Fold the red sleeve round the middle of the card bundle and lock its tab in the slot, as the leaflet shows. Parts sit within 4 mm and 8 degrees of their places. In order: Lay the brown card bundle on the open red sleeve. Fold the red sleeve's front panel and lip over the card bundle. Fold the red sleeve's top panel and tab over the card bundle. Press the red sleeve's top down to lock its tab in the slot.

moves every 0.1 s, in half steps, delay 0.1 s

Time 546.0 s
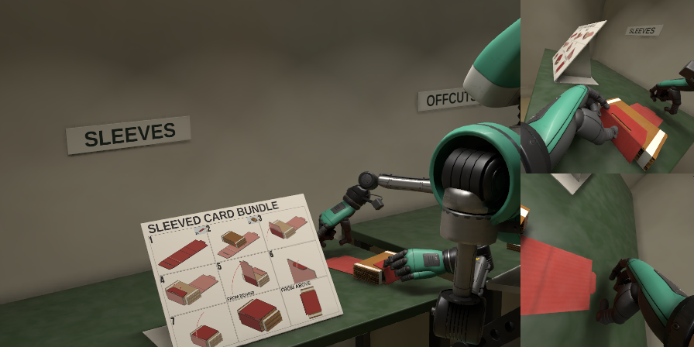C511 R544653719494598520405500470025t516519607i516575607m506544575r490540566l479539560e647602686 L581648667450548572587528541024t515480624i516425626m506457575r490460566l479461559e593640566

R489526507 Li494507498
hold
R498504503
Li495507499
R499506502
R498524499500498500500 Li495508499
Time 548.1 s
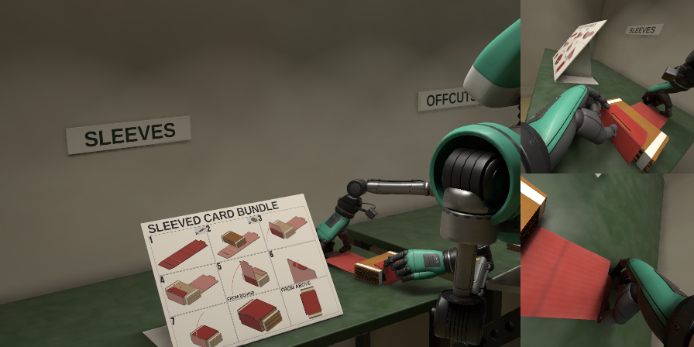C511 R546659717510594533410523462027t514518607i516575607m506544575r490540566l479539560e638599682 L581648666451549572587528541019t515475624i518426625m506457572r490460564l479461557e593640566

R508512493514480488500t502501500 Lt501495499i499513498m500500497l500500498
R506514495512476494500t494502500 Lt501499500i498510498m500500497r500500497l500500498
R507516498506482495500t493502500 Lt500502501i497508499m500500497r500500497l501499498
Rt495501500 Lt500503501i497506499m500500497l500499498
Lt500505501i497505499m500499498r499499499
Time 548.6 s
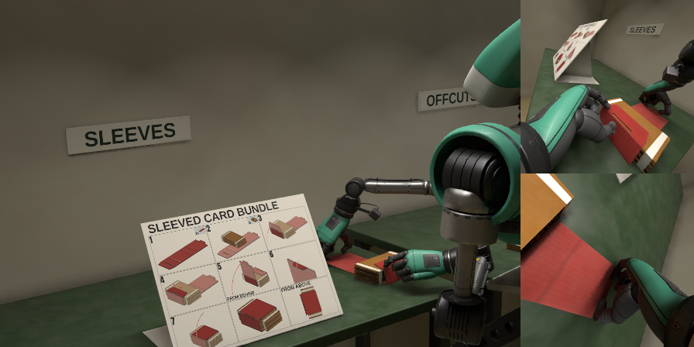C511 R547658715509589544419532451026t519518607i516575608m506544575r490540566l479539560e638599682 L581649666451549572587528541014t515470623i519426625m506457567r491460560l479461554e593640565

Lt500506501m500499500r499498500l500500501
R505516504500502497500 Lt500507501i496503499m500500502r500499502l500500502
R501516511498508503500 Li496503500m500500504r500500503l500500503
R498516522495514509500 Lt501502501i497505500
R495516529496518512500 Lt501497500i497509499m500500501r500500501
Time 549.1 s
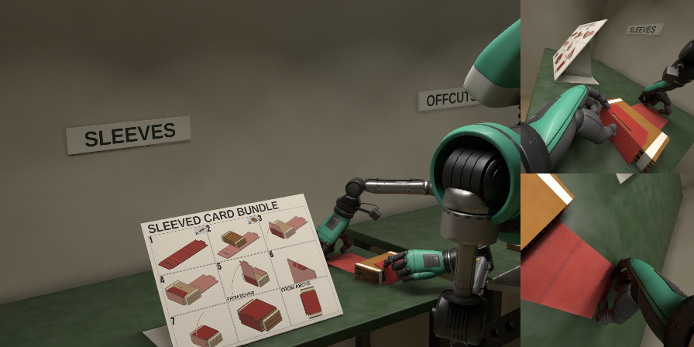C511 R546658715509590543418531452026t517518607i516575607m506544575r490540566l479539560e638599682 L581649666451549572587528541020t515475624i519425625m506456568r490459561l478460555e593640566

R494516531495520514500 Lt501492499i498512498m500500498r500499498l500500498
R496518525493520519500i499503502 Lt500504500i497502500m500500505r500501503l501502503
R501520521492520524500e540526513 Lt500506501
R505522516490520525500 Lt500507501i496502500l501501503
R508522516490520525500 Lt500503501m500500502r500500502l500500501
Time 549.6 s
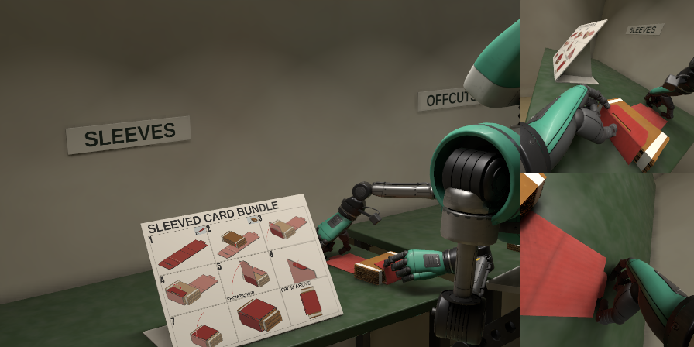C511 R545660720500593537407513465025t516518607i516574607m506544575r490540566l479539560e644603684 L581649666451549572587528541021t515477624i519425626m506456572r490460564l479462558e593640566

R511524506494516518500i499503502 Li495503500l500499501
R516524495497510510500 Lt500499500i495504500
R521522489i499502502 Li495504499
R521522489497502498500 Li494505499
R518520493491500493500i500499501
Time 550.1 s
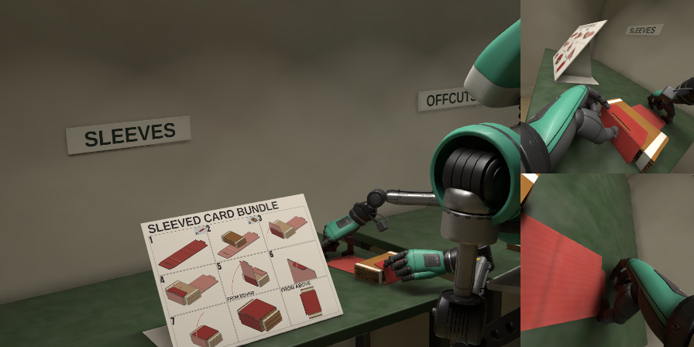C511 R547660720488593533403497475026t514520606i516578608m506544575r490540566l479539560e654609686 L581648667450549572587528541024t515480625i517425626m506456574r490460566l479461559e593640566

R512520497486500489500t504497501
R508516496483500482500t506495501i500497500 Li495506499
R506512495487500475500t507495501i500496500 Li495506499
R508508493493498467500t509495501i501495501 Lt502499500i494506499
R507506491497494462500t509495501i500495501 Li495507498
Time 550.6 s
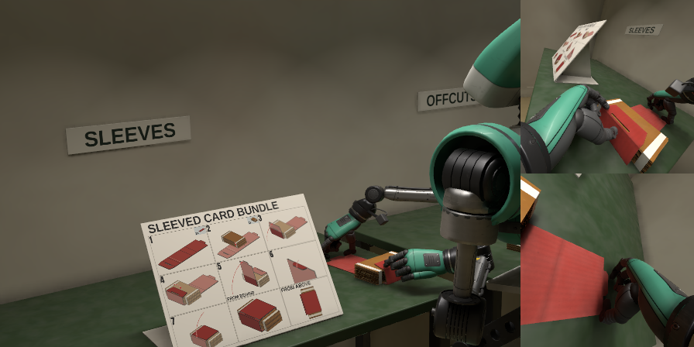C511 R549660719496597525403503474025t511521606i516578608m506544575r490540566l479539560e651606686 L581648667451549572587528540024t513480625i516425626m506456574r490460566l479461559e593640566

R509504489499492459500t511495501 Li495507498
R507502488501492460500t512495501i500498501 Lt504499500i495508498
R507504488501494473500t513495500
Rt514495500 Lt505498500
R505510494t516496500i500501500 Li495509499
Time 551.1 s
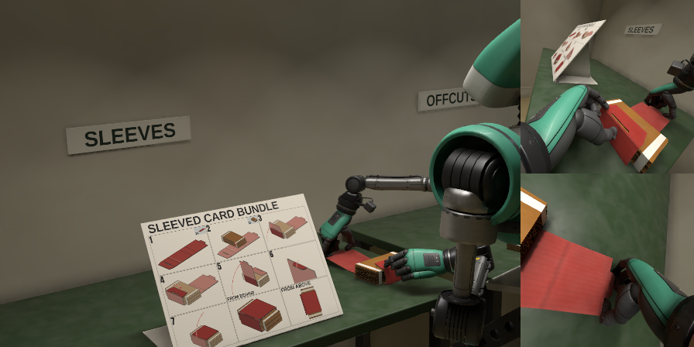C511 R551658718522594525410529468025t510518606i516573608m506544575r490540566l479539560e636595682 L581648666452549573588528539025t513480624i515425625m506456574r490460566l479461559e593640565

Rt516497500i500502500 Lt506498500
R505510494501502498500 Li495510498
R509510492507498498500t516498500i500502500 Lt507497500
R513512493512492497500 Lt508497501
R521514493515488497500t516498499 Li495510498
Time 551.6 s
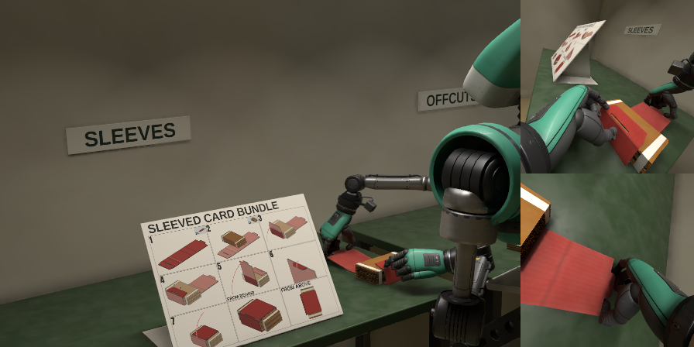C511 R552658718522594527411531466026t511518606i516574608m506544575r490540566l479539560e637596683 L581648666452549573588528539025t512481624i515425626m506456574r490460566l479461559e592640565

R521514493514488498500i500501500 Lt509496501i496510498
R516516492503502502500t515499499i500501500 Li496510498
R510518490491516508500 Lt510496500
R511518489486524512500m500499499 Lt511496500
R511518489486524515500
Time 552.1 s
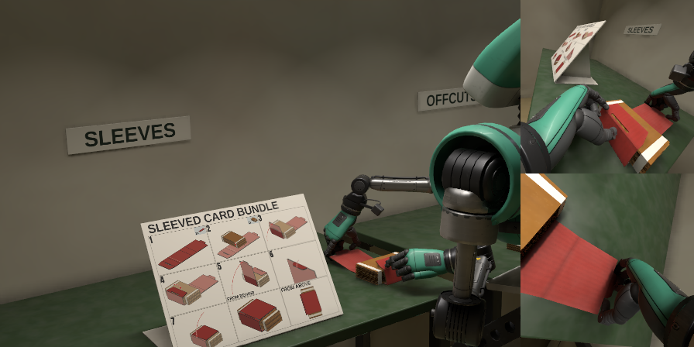C511 R554658719519592534412531465025t512519606i516575607m506544575r490540566l479539560e643599686 L582648666452549573588528539024t512481624i514426625m506456574r490460566l479461559e592640564

R510518487486526515500 Lt512495500i497511498
R510518487486524515500 Lt512495500
R506522495490518520500t506498499
R504524498492510524500t499499500i500499500
R502526497492506529500t495504500i500496499m500500499r500500499l500500499
